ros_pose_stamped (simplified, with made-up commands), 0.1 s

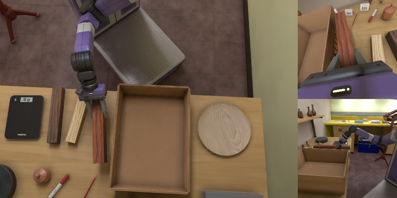R 527 -523 896, 60 -32 -74, -56 -82 -10, 48. Camera 817 -466 1925, -20 15 -97, 62 78 -1
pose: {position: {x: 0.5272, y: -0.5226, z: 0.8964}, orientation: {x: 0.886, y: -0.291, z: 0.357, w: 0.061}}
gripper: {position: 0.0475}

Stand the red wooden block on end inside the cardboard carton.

pose: {position: {x: 0.5400, y: -0.5167, z: 0.9169}, orientation: {x: 0.862, y: -0.350, z: 0.366, w: 0.029}}
gripper: {position: 0.0376}
